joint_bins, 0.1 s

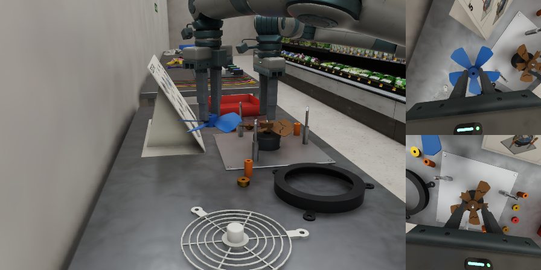R joints 99 18 -89 99 -81 93 -126, 572 -12 931, 0 -1 -100, 46 -89 1, 51. L joints 111 28 -106 79 -71 88 22, 694 182 975, 0 0 -100, -45 -89 0, 33. Torso joints 592. Camera 469 959 1189, 29 -90 -32, -96 -29 -3

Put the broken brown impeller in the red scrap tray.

127 128 127 129 127 127 129 101 128 128 128 128 128 128 128 45 128
